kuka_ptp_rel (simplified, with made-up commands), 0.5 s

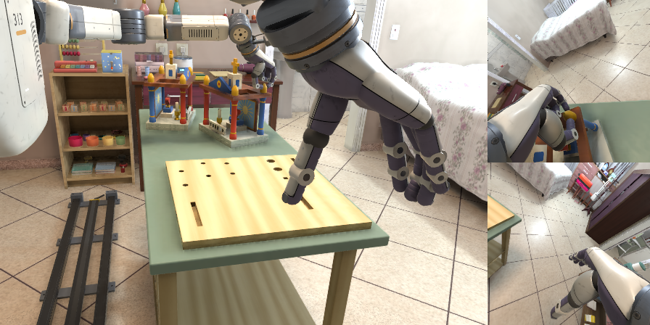R joints 5 110 -2 116 -89 51 -149, 484 -419 287, 0 0 -100, 100 0 0, 96, tips 15 -12 123, 21 106 124, 4 106 125, -13 107 122, -28 104 102. L joints 82 55 -79 63 59 -62 44, 704 511 182, 3 0 -100, -86 -51 -3, 9, tips 18 -30 107, 18 -62 108, 6 -44 65, -10 -42 58, -22 -41 53. Torso joints 672. Base. Camera 294 -704 439, 26 89 -38, 96 -26 5

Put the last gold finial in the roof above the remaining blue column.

R: PTP_REL {A1 0.22, A2 -0.04, A3 -0.18, A4 0.03, A5 0.00, A6 0.03, A7 -0.04}
L: PTP_REL {A1 0.07, A2 0.08, A3 0.04, A4 0.21, A5 -0.05, A6 -0.15, A7 0.08}
L: GRIP(17.2)
L: SET_thumb({thumb_x -0.4, thumb_y 10.2, thumb_z 2.0})
L: SET_index({index_x -1.5, index_y -13.4, index_z 2.4})
L: SET_middle({middle_x 0.0, middle_y 0.0, middle_z 1.0})
L: SET_ring({ring_x 0.0, ring_y 0.0, ring_z 1.0})
